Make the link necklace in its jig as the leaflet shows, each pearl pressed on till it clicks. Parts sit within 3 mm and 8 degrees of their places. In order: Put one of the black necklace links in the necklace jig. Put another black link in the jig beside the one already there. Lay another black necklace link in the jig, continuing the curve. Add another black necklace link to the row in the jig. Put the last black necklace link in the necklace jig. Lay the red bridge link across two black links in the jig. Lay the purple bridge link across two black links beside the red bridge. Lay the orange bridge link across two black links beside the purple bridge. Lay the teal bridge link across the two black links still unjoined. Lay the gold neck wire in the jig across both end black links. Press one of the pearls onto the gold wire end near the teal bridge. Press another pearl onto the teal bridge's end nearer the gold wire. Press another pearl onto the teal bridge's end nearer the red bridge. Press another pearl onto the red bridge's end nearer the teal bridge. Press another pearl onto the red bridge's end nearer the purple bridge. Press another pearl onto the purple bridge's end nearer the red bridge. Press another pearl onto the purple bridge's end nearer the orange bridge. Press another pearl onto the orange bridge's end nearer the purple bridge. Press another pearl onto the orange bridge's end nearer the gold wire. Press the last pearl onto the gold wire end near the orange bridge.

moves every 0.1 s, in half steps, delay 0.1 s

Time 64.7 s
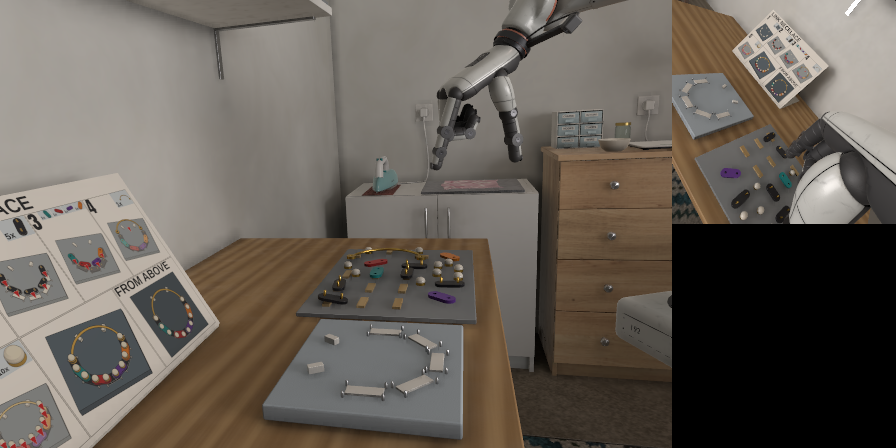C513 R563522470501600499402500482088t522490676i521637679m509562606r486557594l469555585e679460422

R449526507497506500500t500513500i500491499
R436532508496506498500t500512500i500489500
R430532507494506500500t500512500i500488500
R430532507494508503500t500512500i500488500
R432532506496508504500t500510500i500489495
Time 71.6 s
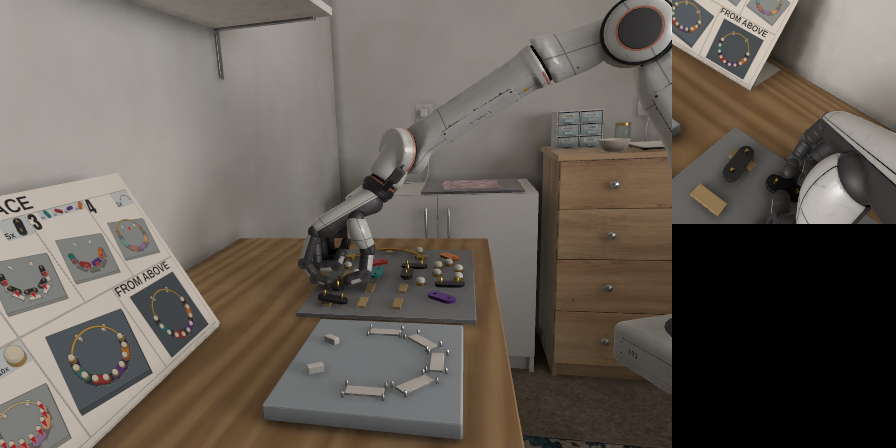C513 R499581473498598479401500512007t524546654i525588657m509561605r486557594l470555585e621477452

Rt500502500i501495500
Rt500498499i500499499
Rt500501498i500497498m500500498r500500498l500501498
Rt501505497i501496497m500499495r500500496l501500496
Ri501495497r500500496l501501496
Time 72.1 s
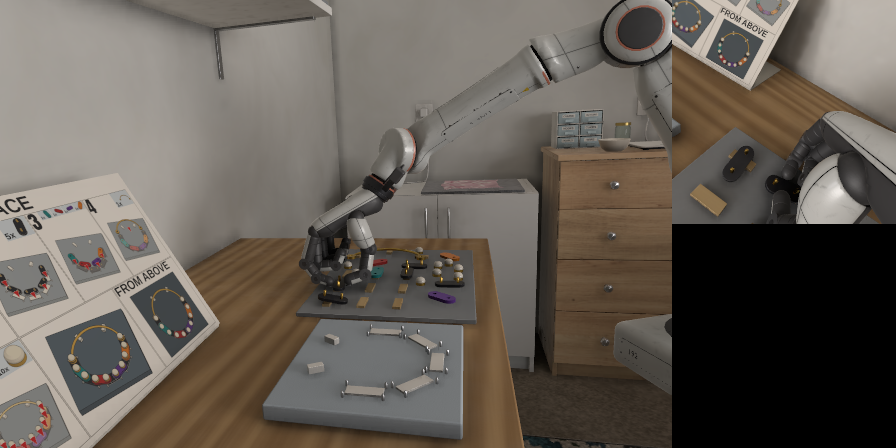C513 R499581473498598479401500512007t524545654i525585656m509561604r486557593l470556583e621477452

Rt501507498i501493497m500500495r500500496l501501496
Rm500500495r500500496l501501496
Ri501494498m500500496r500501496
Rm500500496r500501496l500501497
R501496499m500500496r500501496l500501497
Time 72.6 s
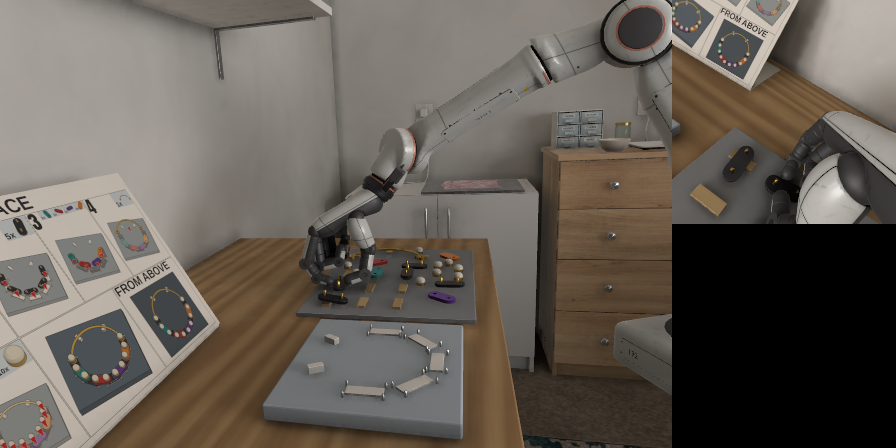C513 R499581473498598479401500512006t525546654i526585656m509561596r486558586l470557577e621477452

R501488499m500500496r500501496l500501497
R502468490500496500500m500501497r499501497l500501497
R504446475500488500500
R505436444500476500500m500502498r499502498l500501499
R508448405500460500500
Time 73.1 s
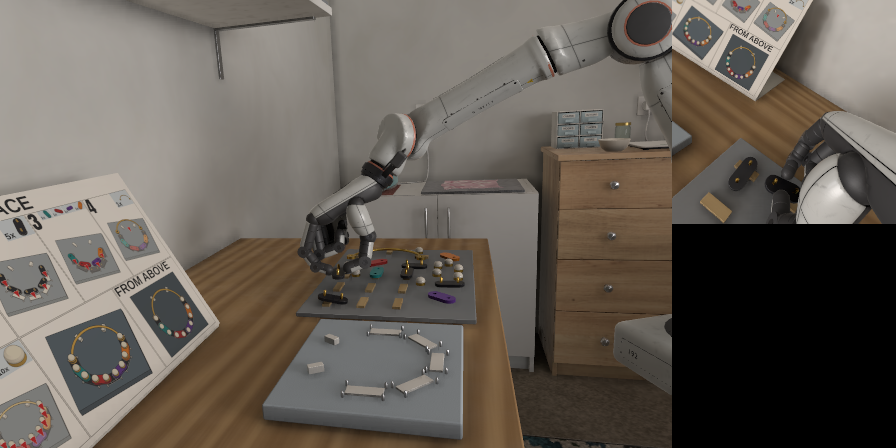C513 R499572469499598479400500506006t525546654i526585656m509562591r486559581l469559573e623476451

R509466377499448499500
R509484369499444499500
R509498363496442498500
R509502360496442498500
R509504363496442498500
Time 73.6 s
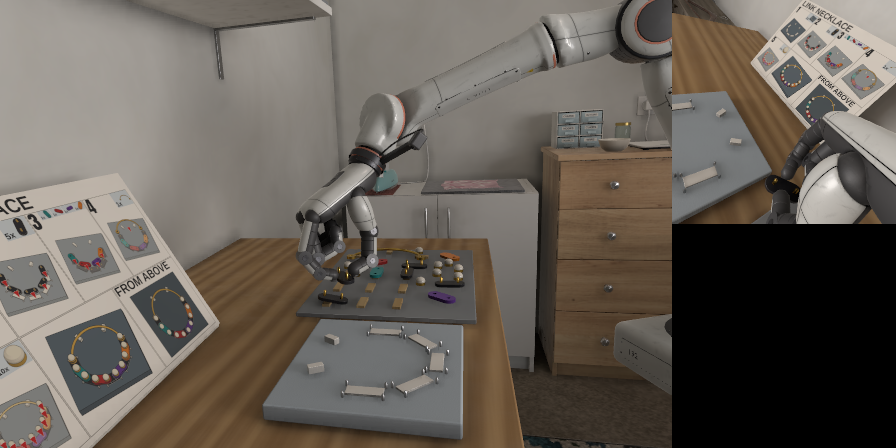C513 R501566436509598482409501458007t525546654i526585656m509563590r485560580l469559572e621476446

R511502362496442498500
R512502363496442498500
R511502365496442498500
R511506365496444498500
R511508365496444498500
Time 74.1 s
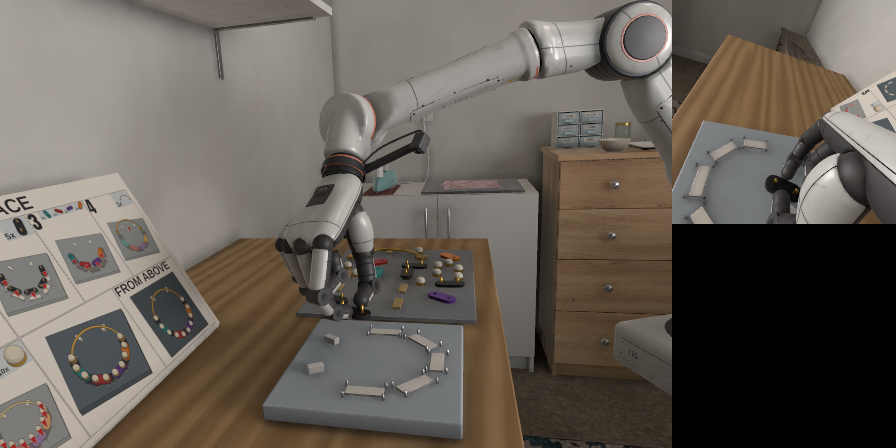C513 R504566400518598489444501417007t525546654i526585656m509563590r485560580l469559572e609482438

R511516383497452500500
R507530417497466500500
R505534449496478498500
R502528479
R502516496497498500500
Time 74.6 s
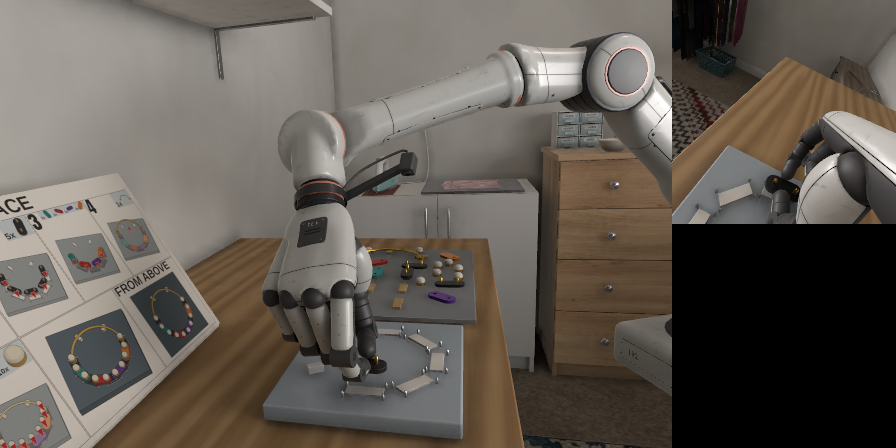C513 R505571377522597495475501403007t525546654i526585657m509563590r485560580l469559572e596493428

R501506501
hold
hold
R501504501499504499500
R503508503
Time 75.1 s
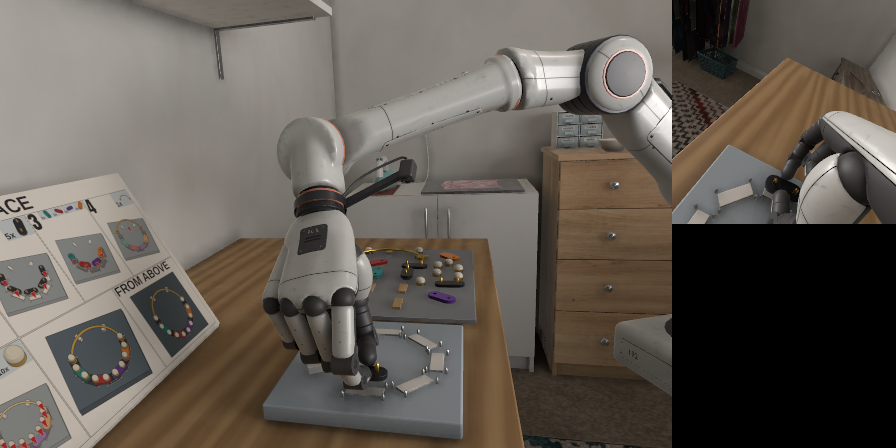C513 R505573376522597494475500403007t525546654i526585657m509563590r485560580l469559572e595494428

R501512504499504499500
R503512503
R503510503
R501508501
R501508501
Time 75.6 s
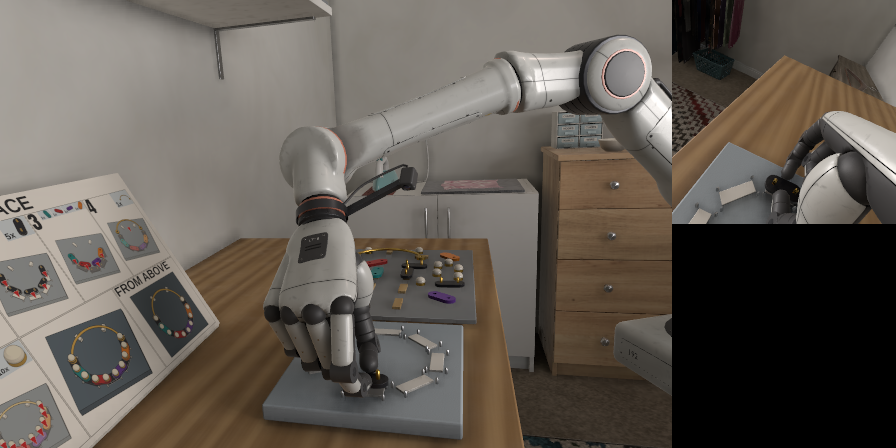C513 R506575377523597493473499404007t525546654i526585657m509563590r485560580l469559572e595494428

R503508500
R503508500
R501508501
R501508501
R501506501
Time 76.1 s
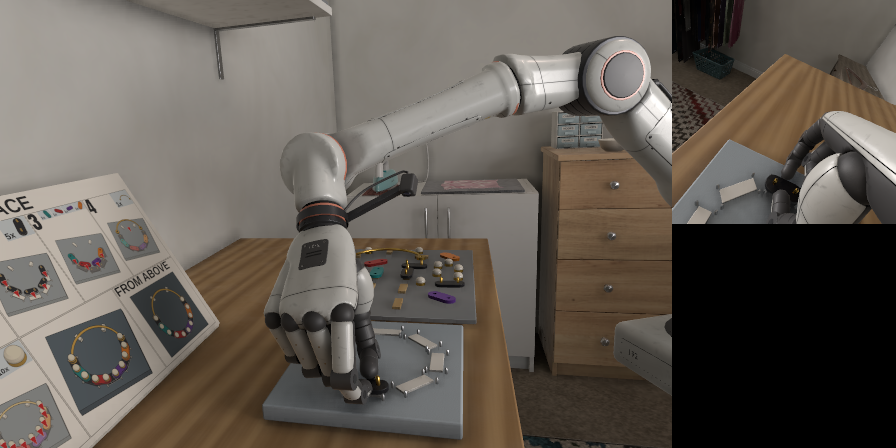C513 R505577377523597493473499404007t525546654i526585657m509563590r485560580l469559572e595494428

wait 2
Rt500503499i500497499
R501500501t500500501i500499500
Rt500499500i500501500
R501498501t500498500i500502500
R501492501t500497500i500503500
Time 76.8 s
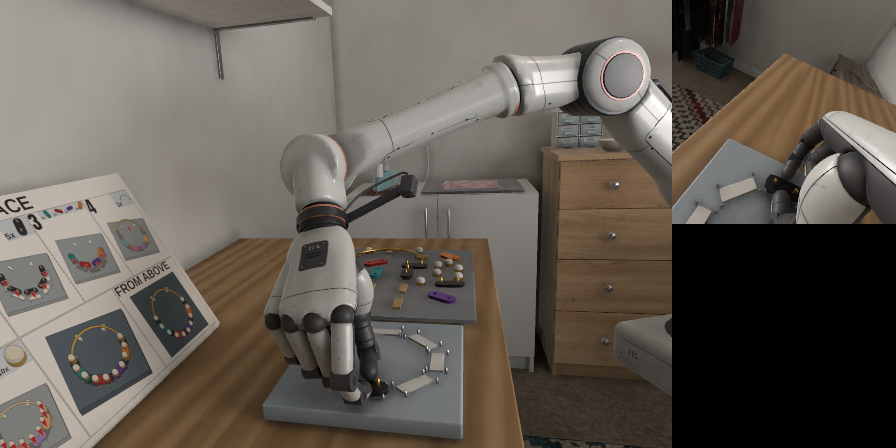C513 R505578377523597493473499404007t525545655i525585657m509563590r485560580l469559572e595495428

R501482501t500497500i499505500m500499506r500498505l500500503
R503462506m500498510l501497507
R501448516m500498510r501496506l500498504
R496452545501500504500m500500508r500499508l501498507
R493472578503500506500m500501505l501499506
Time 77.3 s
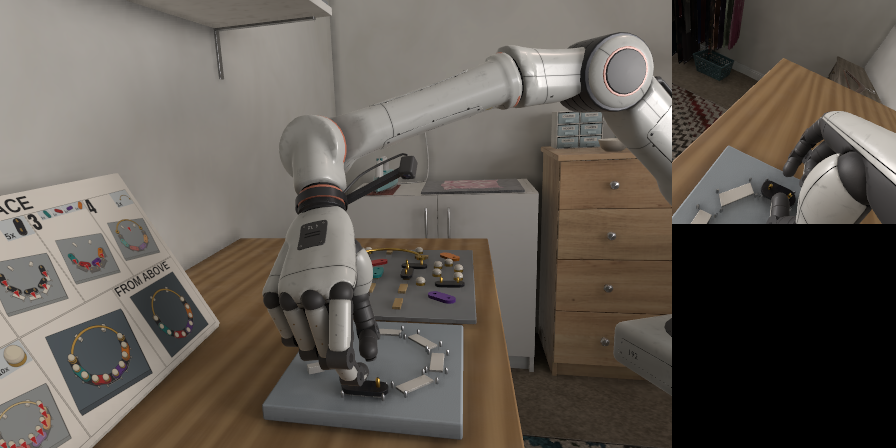C513 R505570378523597493473499404013t524542655i524591657m509561599r486557586l469557578e596493429

R491486604503498506500r500501505l501498504
R489498620503498506500m500500502l501500502
R488502626501498507500
R488502626504498507500r500500501l500500501
R487500630505498509500
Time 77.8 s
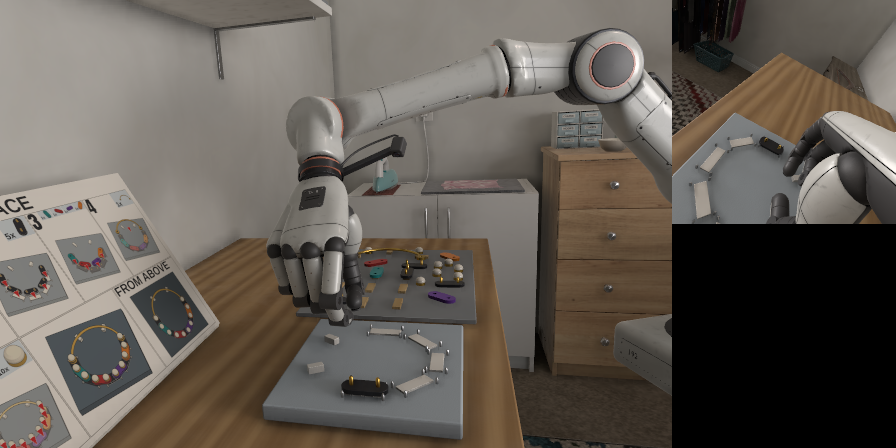C513 R502566405516599494474499404013t524542655i524591657m509561605r486557593l470556584e598491439

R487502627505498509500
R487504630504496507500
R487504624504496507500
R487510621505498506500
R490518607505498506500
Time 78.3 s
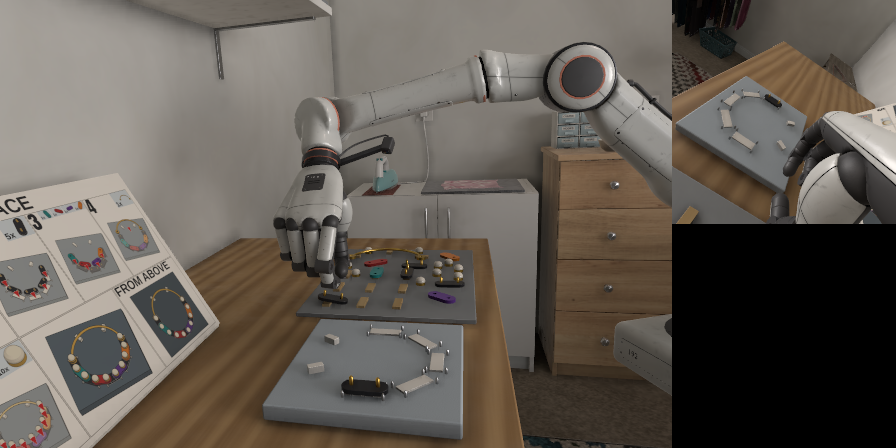C513 R498566440507600497476499403013t524542655i524591657m509561605r486557594l469555585e596494452

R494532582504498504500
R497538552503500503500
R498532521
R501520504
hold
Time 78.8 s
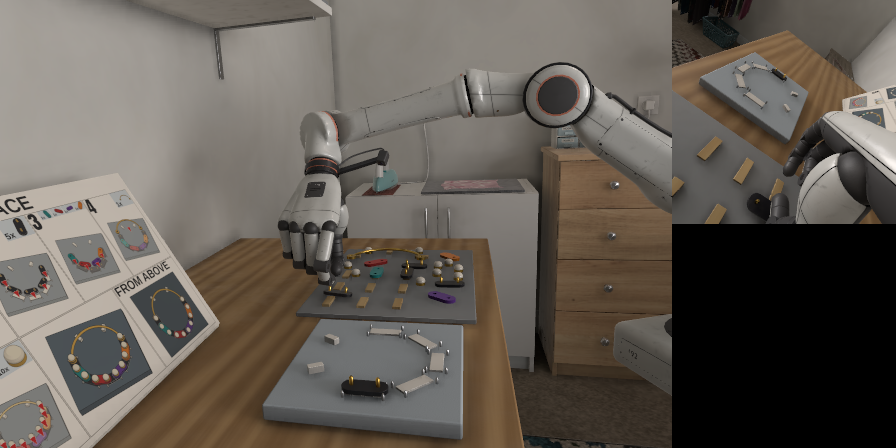C513 R496573459504600499476500403013t524542655i524591657m509561605r486557594l469555585e593499459

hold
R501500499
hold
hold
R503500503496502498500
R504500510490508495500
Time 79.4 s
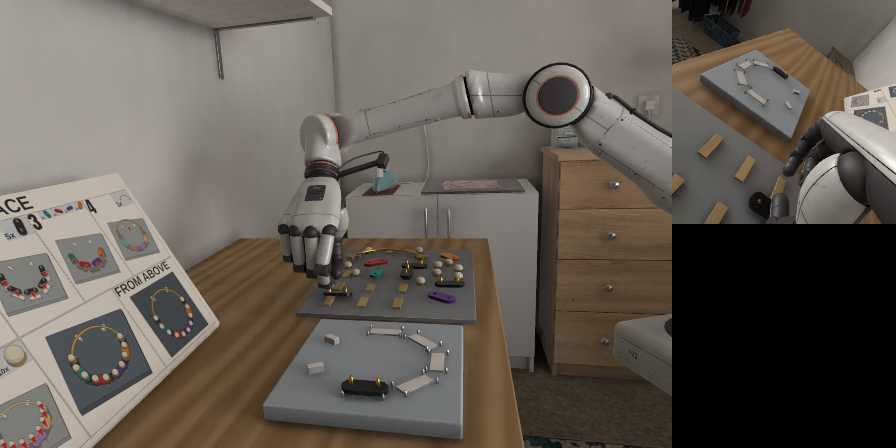C513 R496574459504600499476500403013t524542655i524591657m509561605r486557594l469555585e593499459

R508502523479518489500
R510502532471526483500
R510502534471526486500
R508504526475520491500
R507506513486512494500
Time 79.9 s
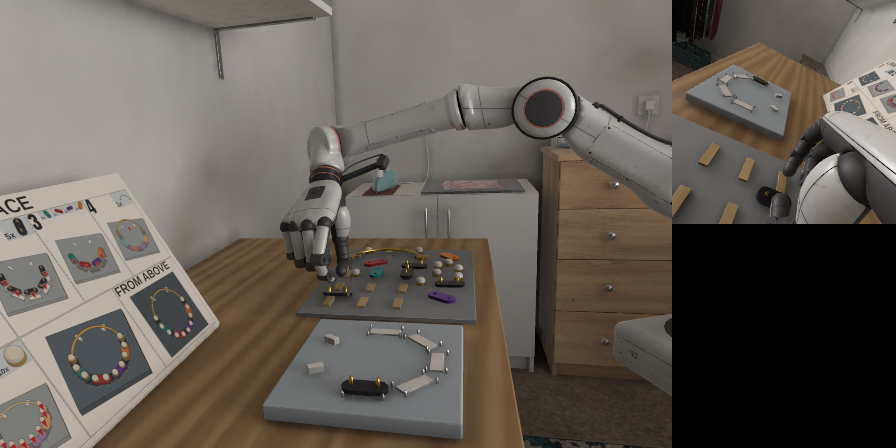C513 R498574464512597479460485410013t524542655i524591657m509561605r486557594l469555585e592504467

R504508504494504497500
hold
hold
hold
R500506494503500500500
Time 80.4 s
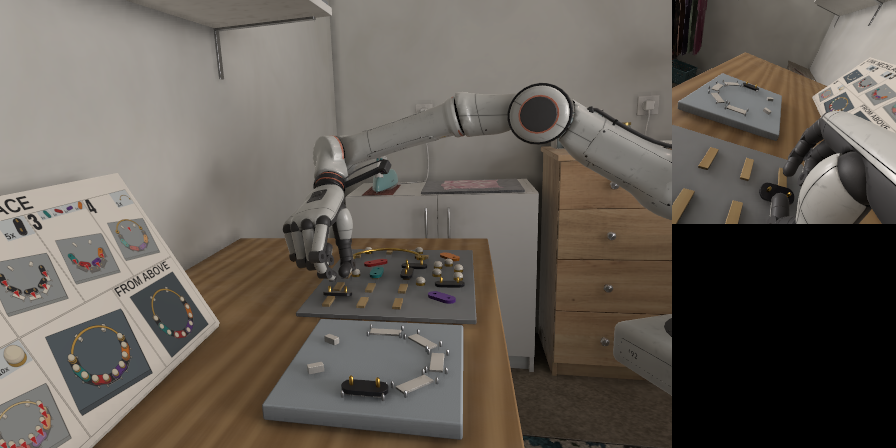C513 R499575465513595472455480413013t524542655i524591657m509561605r486557594l469555585e592506469

R499510490504500499500
R499514484503502497500
R499516484503502497500
R500518492
R502520496
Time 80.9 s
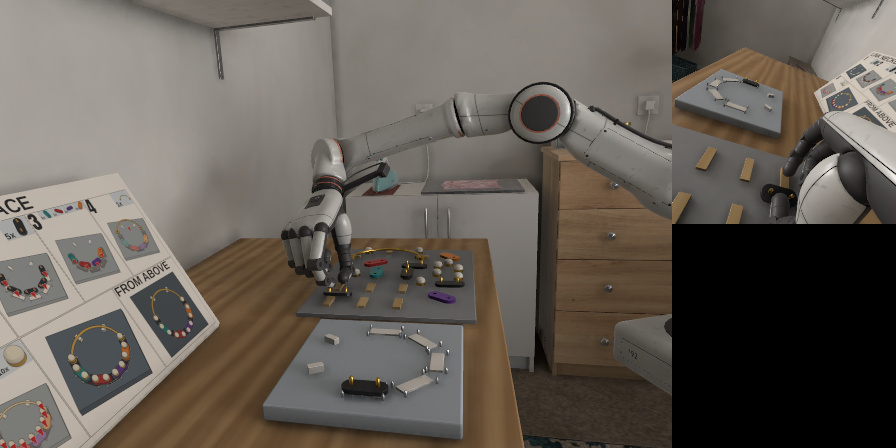C513 R498577463515595474454483413013t524542655i524591657m509561605r486557594l469555585e591506468

R501516499
R501510499
R503506500
hold
hold
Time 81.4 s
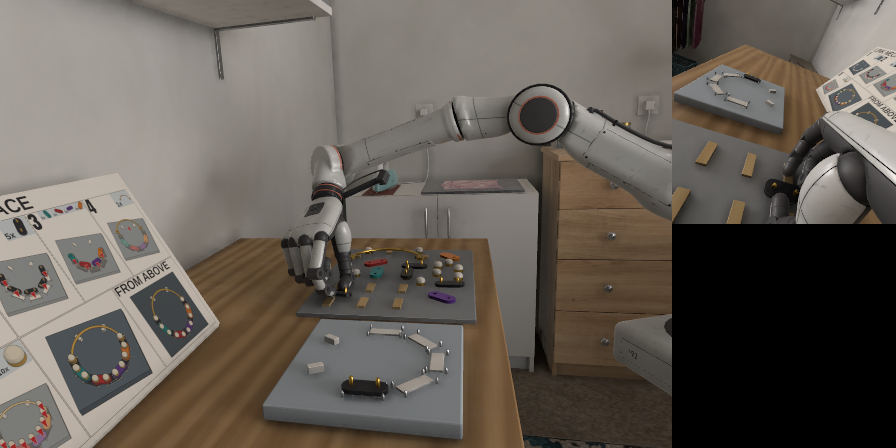C513 R498581462515595474454483413013t524542655i524591657m509561605r486557594l469555585e591507468

hold
Rt500505500i501495500
hold
Ri501495500
Rt500502500i500495500
Rt500502500i500495500
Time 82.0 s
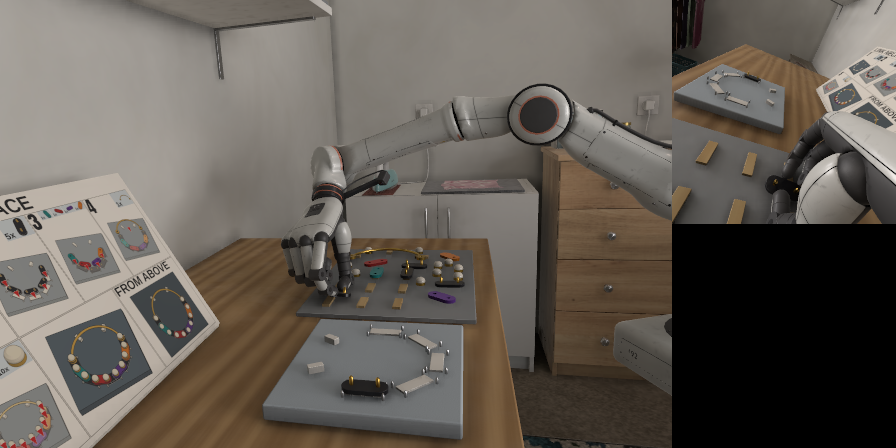C513 R498581463515595474454483413006t525546655i526587657m509561605r486557594l469555585e591506468

Rt500499499i500498499
Rt500502498i500496497m500500498r500501497l501501498
Rt500505497i501494496m500500495r500500496l501501496
Rt501506497r500500496
Rt501508497i501493497m500500495r500500496l501501496
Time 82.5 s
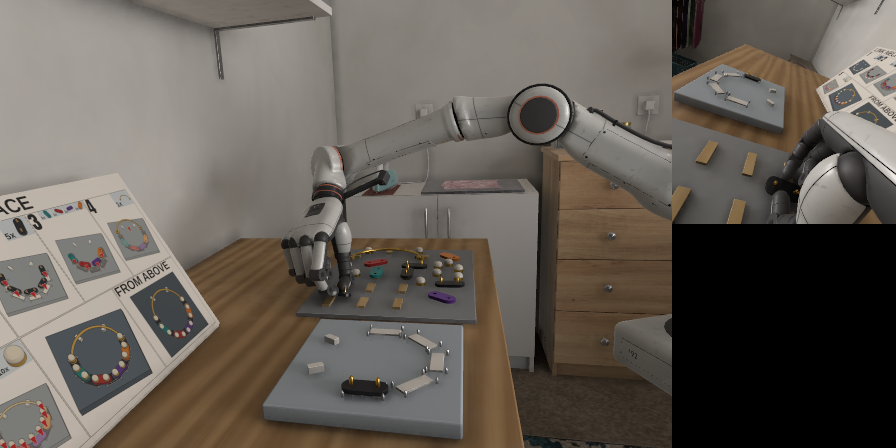C513 R498581463515595474454483413007t524545655i525584656m509561601r486557591l470556582e591506468

Rm500500496r500500496l501501497
Rm500500496r500501496l501501497
Rm500500496r500501496l500501497
R501496499m500500496r499501496l500500497
R501488499m500500496r499501496l500501497
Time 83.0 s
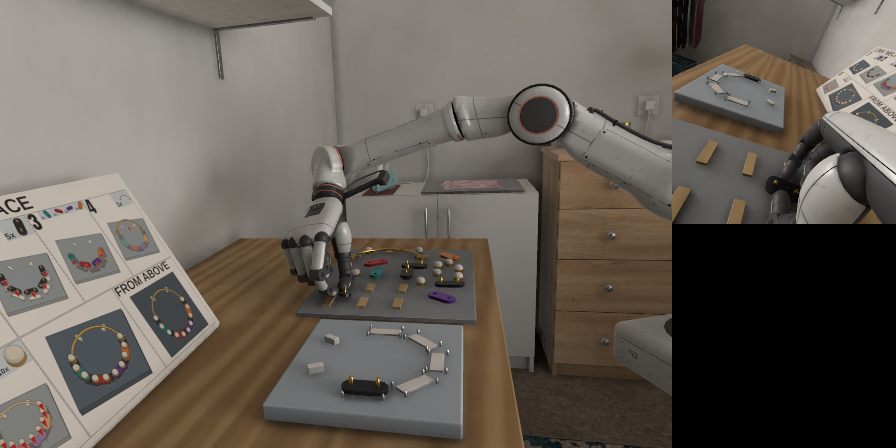C513 R498581463515595474454483413007t525545655i525584657m509562594r486558584l470558576e591506468

R503470492501498499500m500501496r499501497l500501497
R508448479503494500500
R513438450503484500500t500508497m500502498r500502498l500501498
R524442415506474497500
R530462388509466497500
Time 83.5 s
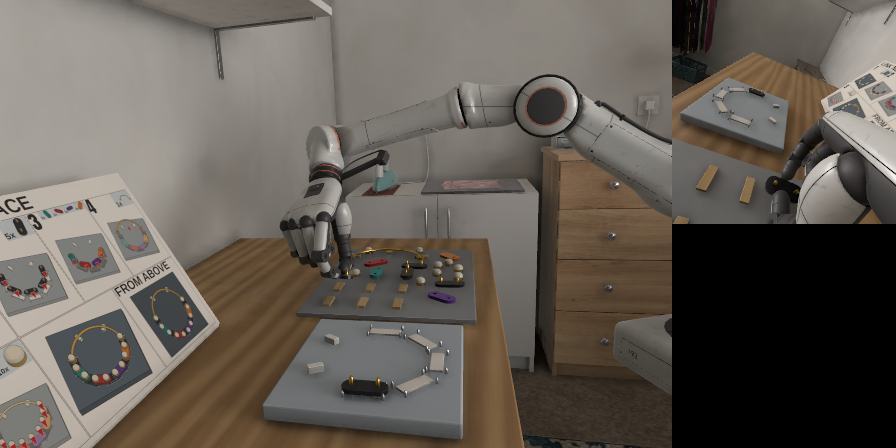C513 R500569455517596477461485409007t524545655i525585657m509563589r486560580l469560572e592503465

R534480375509462497500
R537494370509460497500
R537500370509460497500
R537500370507460499500
R537502367507458499500
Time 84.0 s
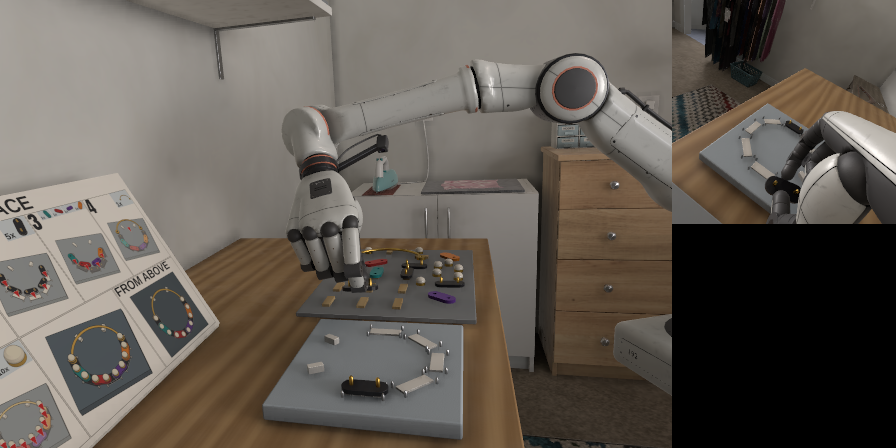C513 R509565423523597493495494400008t524545655i525585657m509564589r486560580l469560572e592497448

R539502368507458502500
R539502368507460502500
R537506375507462502500
R534514387506466500500
R527524412504474502500
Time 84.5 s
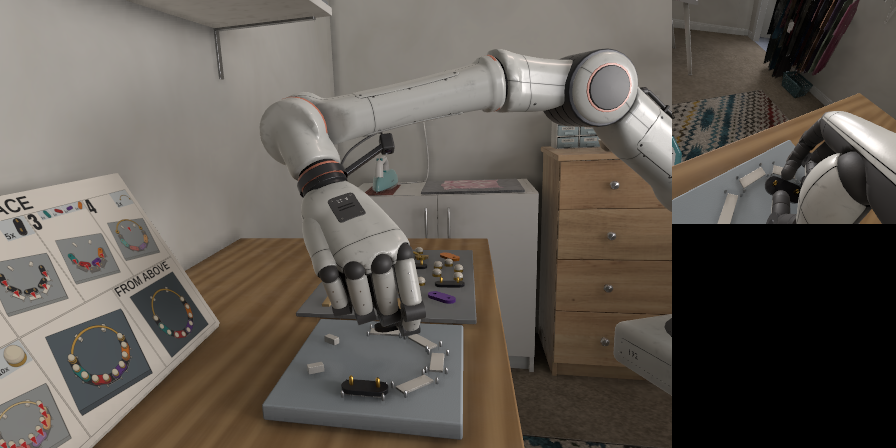C513 R518566389521597509532502405008t524545655i525585657m509564589r486560580l469560572e591498429

R518534445501484501500
R509536475499492501500
R503528494497498500500
R501514501
hold
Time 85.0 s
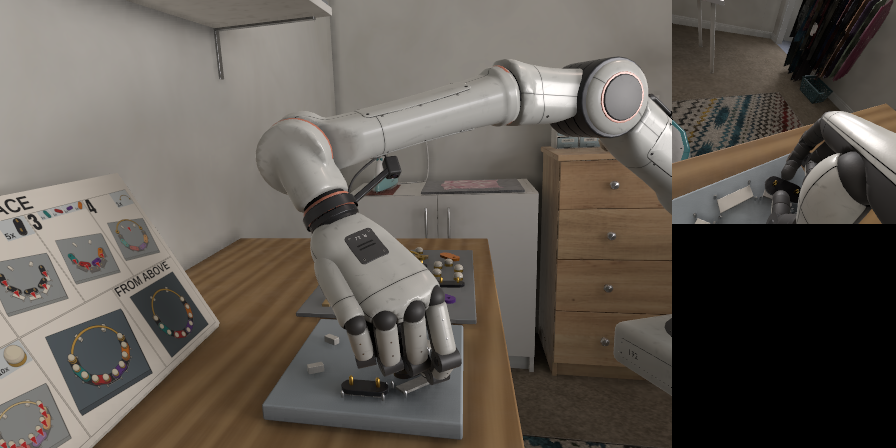C513 R520573379519597513543504410008t524545655i525585657m509564589r486560580l469560572e590501421

hold
hold
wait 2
R501500504
hold
hold
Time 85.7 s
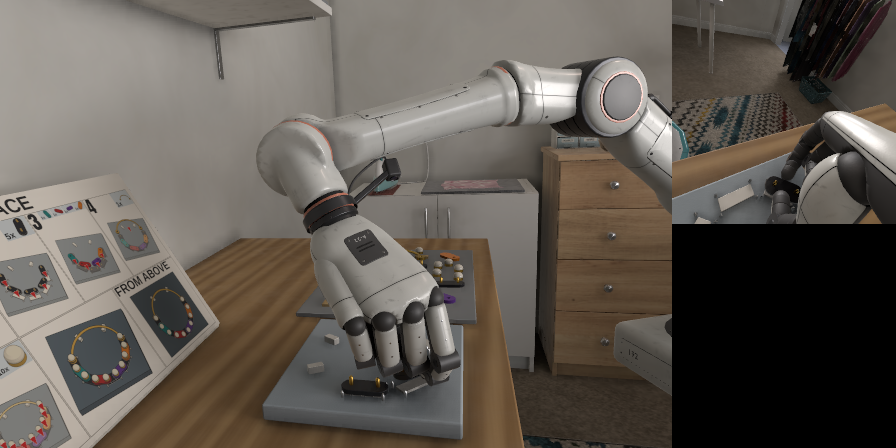C513 R520574379519597513542504409008t524545655i525585657m509564589r486560580l469560572e590501422

hold
R503506500
R504510502501500499500
R504510502
R501508501
R501510501
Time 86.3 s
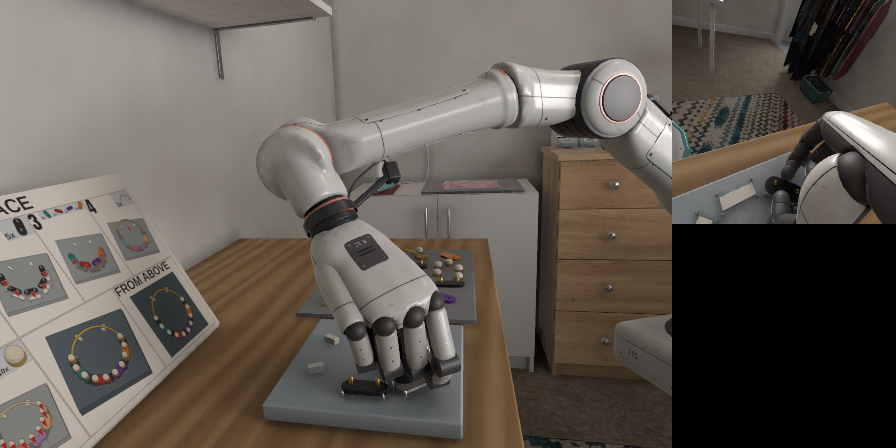C513 R521575379520597513542504409008t524545655i525585657m509564589r486560580l469560572e589502421

R501510501
R501508501
R501508501501500501500
R501508501
R503504500500500500500
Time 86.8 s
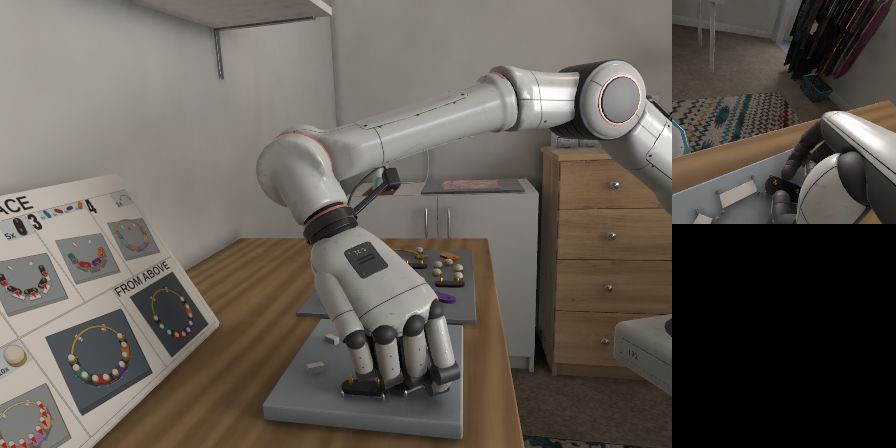C513 R520577379519597514542504409008t524545655i525585657m509564589r486560580l469560572e589502421

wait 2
Rt501506498i501495498
Rt500502499i500498499
R503500503t500499500i500501500
R503498503t500498500i500502500
R501490501t500497500i500503500
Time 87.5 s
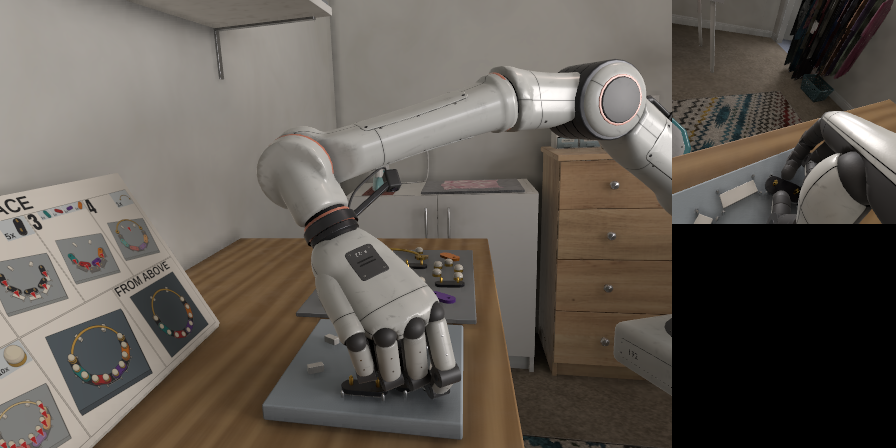C513 R521578379520597514542504409008t524545655i525585657m509564589r486560580l469560572e589502421

R501478501t500495500i499506500m500499504r500499502l500499502
R504458507500504500500t500498500m500498509r500496505l501496504
R505446520500512500500m500498510r500498508l500498506
R507454548500530500500m500500509l501497505
R510474581499546501500m500500507r500500503l501499507
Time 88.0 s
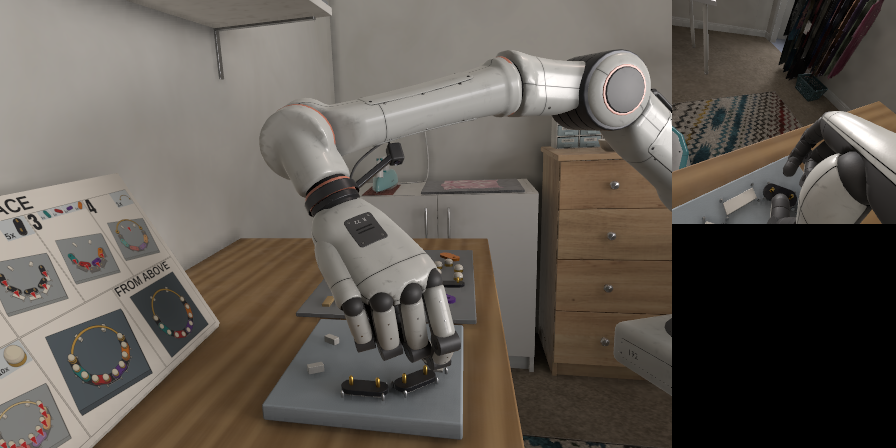C513 R521568382520597513536505407014t524541655i524591657m509561599r486557586l469557578e591499423

R513490605497560500500m500500503r500500503l501499506
R516496617496570501500m499500502r500500503
R518500622497574503500m499500502r500500503
R518500622500574503500r500500503
R518500622500574503500r500500503
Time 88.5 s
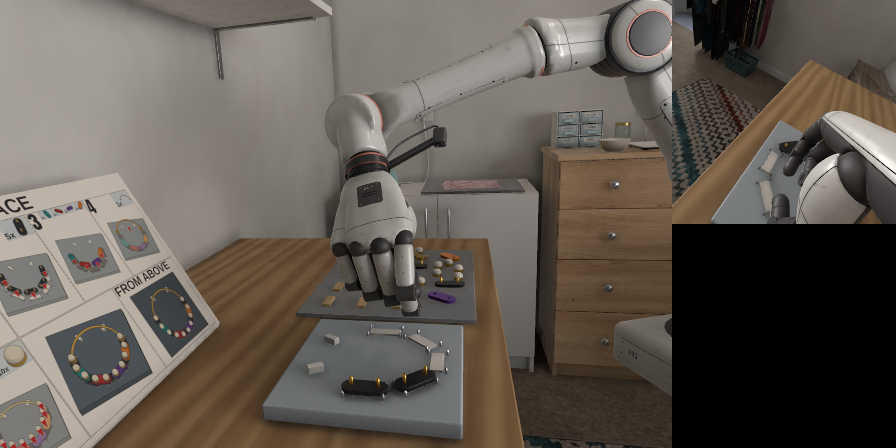C513 R525566410523597497476503403014t524541655i524592657m509561605r486557591l470555584e611481438

R518500622500574503500
R520500621501572504500
R520500621503570503500
R518500620503570503500
R518502620503572503500
